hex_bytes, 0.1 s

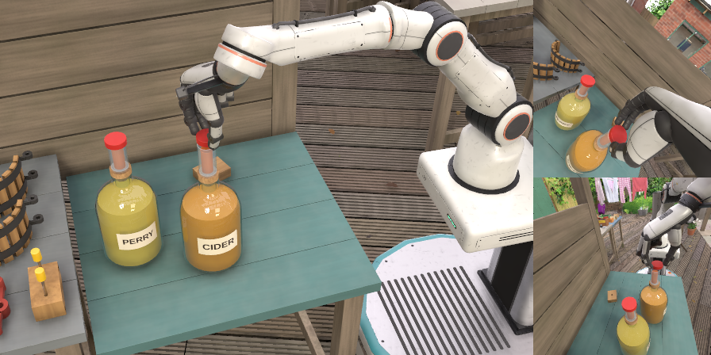R -120 903 1155, 0 100 2, -50 -1 87, 37, tips 22 34 176, 34 92 178, 9 94 178, -14 61 80, -31 59 73. Camera 1266, 0 66 75, 100 0 0

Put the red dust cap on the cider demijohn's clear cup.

800800805800800800D59800800800800800800800800800800800800800800800
